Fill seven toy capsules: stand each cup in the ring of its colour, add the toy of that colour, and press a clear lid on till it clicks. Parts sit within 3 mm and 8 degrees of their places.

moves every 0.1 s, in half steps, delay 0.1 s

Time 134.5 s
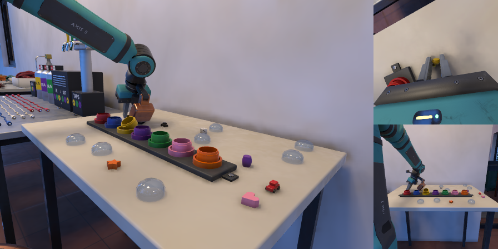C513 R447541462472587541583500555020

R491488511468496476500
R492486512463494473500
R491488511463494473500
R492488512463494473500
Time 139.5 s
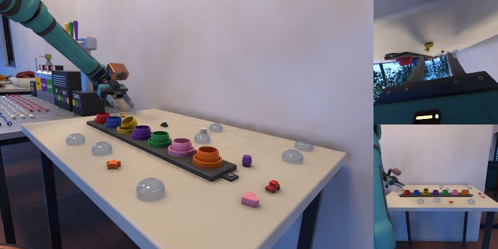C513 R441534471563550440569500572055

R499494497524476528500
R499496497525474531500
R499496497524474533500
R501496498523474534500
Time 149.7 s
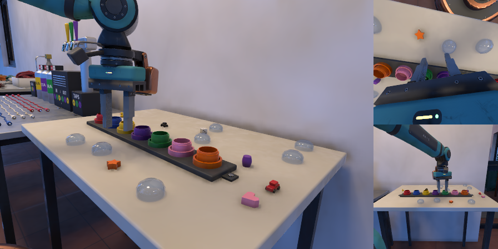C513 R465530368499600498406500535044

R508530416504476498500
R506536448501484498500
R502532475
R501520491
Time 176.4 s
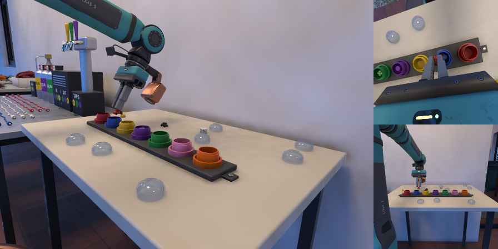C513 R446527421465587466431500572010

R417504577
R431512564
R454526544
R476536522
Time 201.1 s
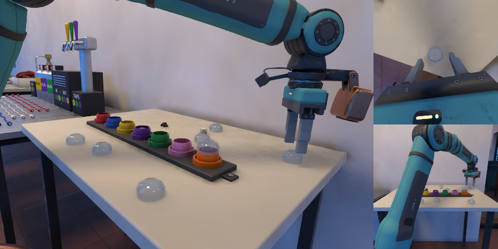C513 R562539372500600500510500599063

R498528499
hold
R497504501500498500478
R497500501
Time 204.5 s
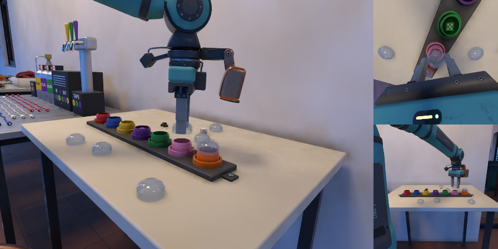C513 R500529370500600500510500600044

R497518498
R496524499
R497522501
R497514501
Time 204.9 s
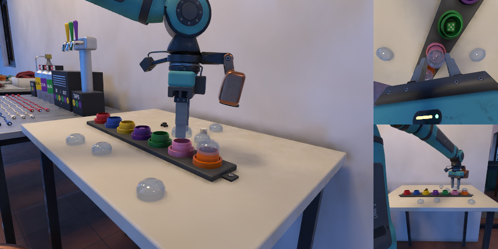C513 R499532370500600500510500600044

R498506499
hold
R498498499501500498510
R498498499500500500509
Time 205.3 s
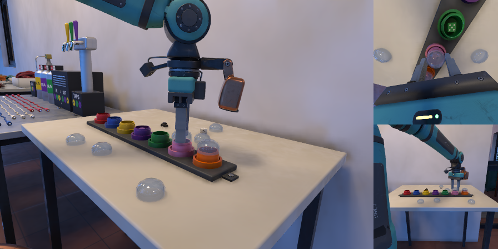C513 R500534370500600500510500600044

hold
hold
R497494501
R497480501
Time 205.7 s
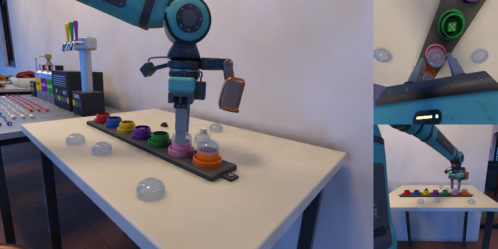C513 R500534370500600500510500600053

R497466501
R496466499
R497474498
hold
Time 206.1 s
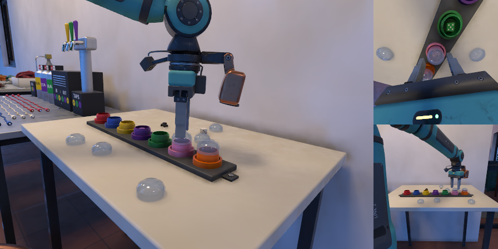C513 R499529370500600500510500600053

R498494499
hold
R497498501501500498463
hold
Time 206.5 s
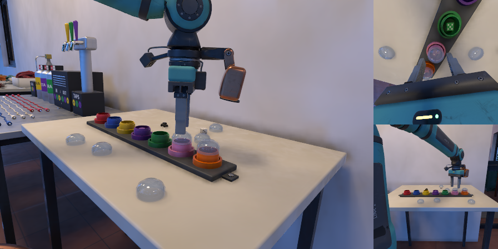C513 R500529370500600500510500600045

hold
hold
R498500499
R498506499
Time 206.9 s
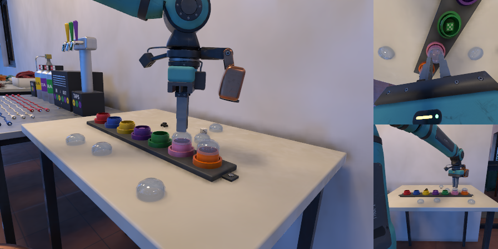C513 R499529370500600500510500600016

R498514499
R498520499
R497522501
R497528501
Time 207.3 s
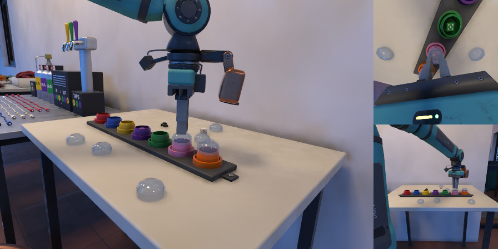C513 R499530370501600500510500600016

R498530499
hold
R498530499
hold
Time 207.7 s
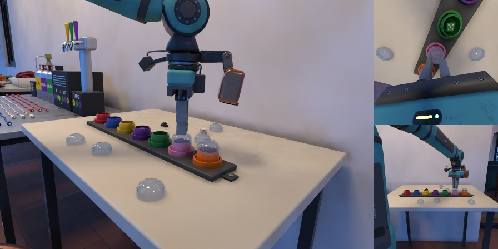C513 R499530370501600500510500600016

hold
R496504499
R495482497
R492470490
R489462476
R480468443
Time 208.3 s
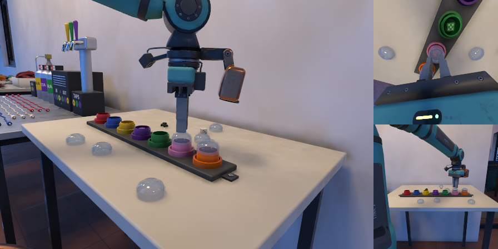C513 R499528369500600500510500600016

R472478409500500500540
R465490383500500500540
R463494372500500500540
R462502369500500500521
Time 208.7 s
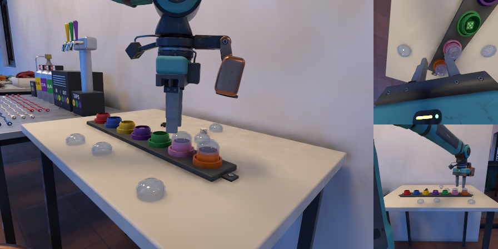C513 R495525355500600501510499600053

R465512373
R469532395497500501500
R477548422
R485550454
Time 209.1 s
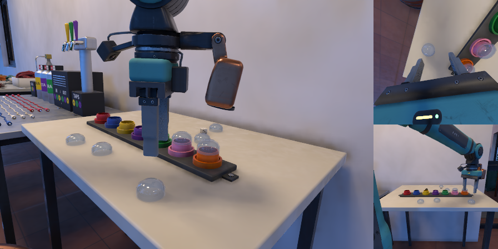C513 R490528335500600501510499600063

R491542477
R496524492
hold
hold
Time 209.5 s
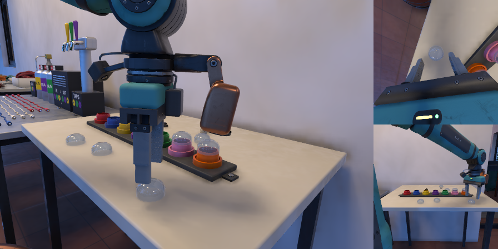C513 R489535331500600500510500600063

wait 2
R498506499
R498516499
R498532499
R497542501
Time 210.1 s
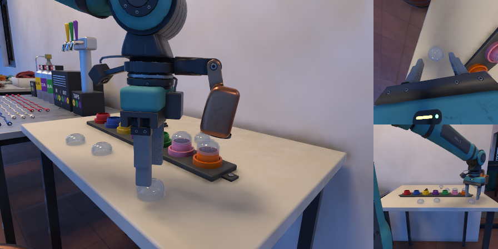C513 R489537331500600500510500600063

R497538501
R497528501
R498514499
R498506499500500500478
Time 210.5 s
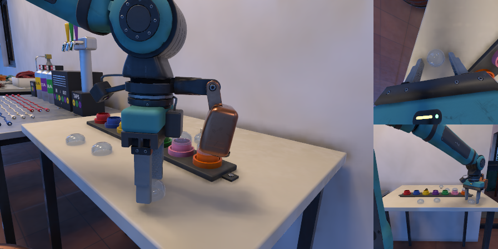C513 R489543331500600500510500600063

hold
hold
R497498501
R497496501
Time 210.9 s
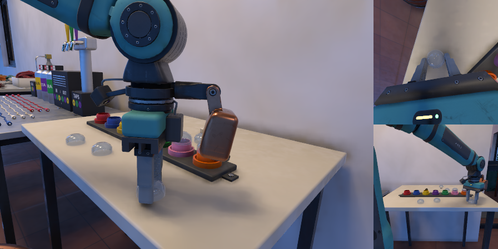C513 R489544331500600500510500600043

R497484501
R499468502
R497438512
R497416529
R494410559
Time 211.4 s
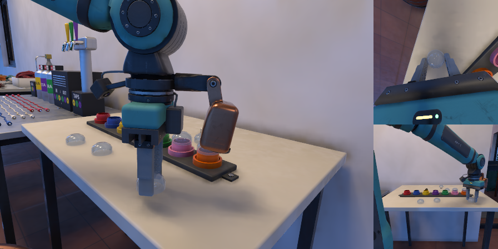C513 R489540331500600500510500600042

R494420585
R493444608
R492466620
R492486627
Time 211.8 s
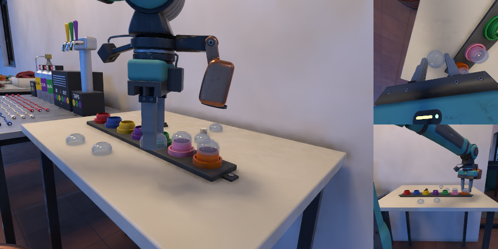C513 R488526344500600499510501600042

R491494629
R490498630
R489500628
R491506614
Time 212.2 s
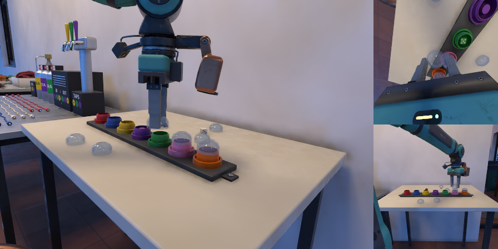C513 R487525368500600499510501600042

R493512594
R495520562
R497522534
R497516512
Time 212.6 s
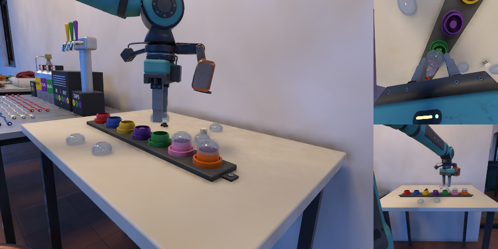C513 R486526382500600499510501600042

hold
hold
hold
R498498499
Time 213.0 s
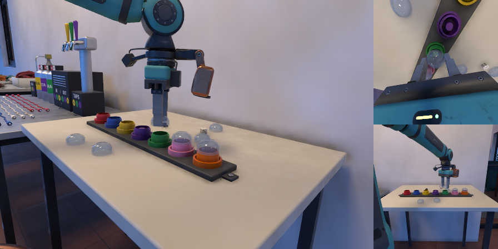C513 R486529383500600500510500600043

R498498499501500498497
hold
hold
hold
R497510501
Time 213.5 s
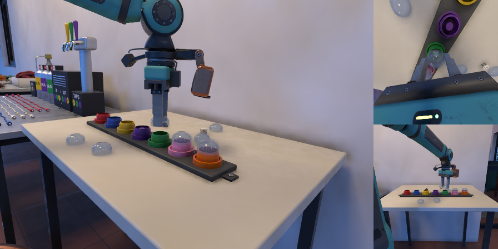C513 R486529383500600500510500600044

R497520501
R497526501
R498522499
hold
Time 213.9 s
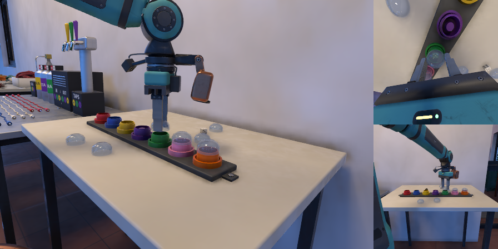C513 R486533383500600500510500600044

hold
R498500499
R498498499500500500510
R498498499500500500509
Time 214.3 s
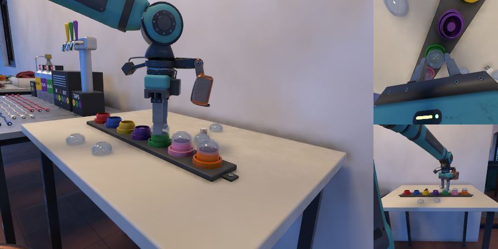C513 R486534383500600500510500600044

hold
hold
R497494501
R497480501
R496466499
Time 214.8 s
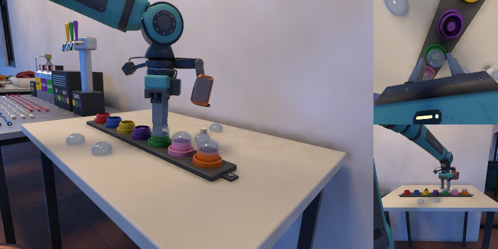C513 R486533383500600500510500600053

R496466499
R497476498
hold
hold
